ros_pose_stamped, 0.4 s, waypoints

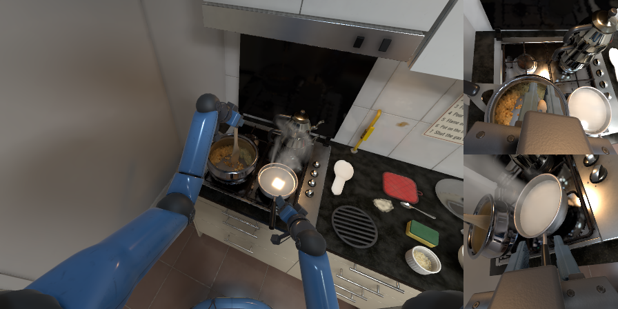R 463 -197 201, 82 8 -57, -32 -76 -56, 42. L 739 -27 365, 53 -44 -73, -64 -77 1, 14. Base. Head 0 50. Camera 107 0 911, 64 0 -77, 0 -100 0
right_pose: {position: {x: 0.4632, y: -0.1967, z: 0.2005}, orientation: {x: -0.838, y: 0.289, z: -0.421, w: 0.191}}
right_gripper: {position: 0.0423}
left_pose: {position: {x: 0.7395, y: -0.0272, z: 0.3651}, orientation: {x: 0.874, y: -0.314, z: 0.347, w: 0.128}}
left_gripper: {position: 0.0136}
base: {forward: 0.0000, left: 0.0000, turn_left: 0.000}
head: {pan: 0.001, tilt: 0.872}

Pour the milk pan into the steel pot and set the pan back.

right_pose: {position: {x: 0.4632, y: -0.1969, z: 0.2009}, orientation: {x: -0.838, y: 0.289, z: -0.421, w: 0.191}}
left_pose: {position: {x: 0.7628, y: -0.0044, z: 0.3651}, orientation: {x: 0.877, y: -0.316, z: 0.341, w: 0.125}}
left_gripper: {position: 0.0002}
base: {forward: -0.0002, left: 0.0003, turn_left: 0.000}
head: {pan: 0.004, tilt: 0.871}
